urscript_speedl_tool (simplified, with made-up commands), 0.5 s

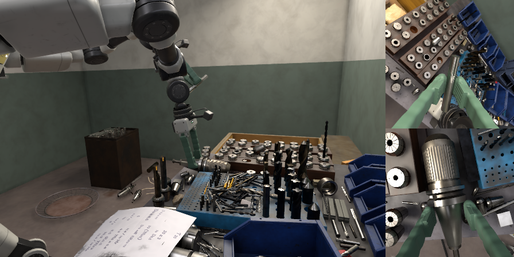R -2 317 854, 20 98 1, -33 7 -94, 47. L 10 51 956, 65 69 -32, 13 -52 -85, 12. Camera 1169, -1 23 97, 100 3 0

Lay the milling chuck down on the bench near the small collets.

right: speedl(in_tool([-0.016, 0.009, -0.004, 0.02, 0.00, -0.03]), a=5)
right: rq_move(165)
left: speedl(in_tool([0.000, 0.000, 0.000, 0.00, 0.00, 0.00]), a=5)
left: rq_move(255)
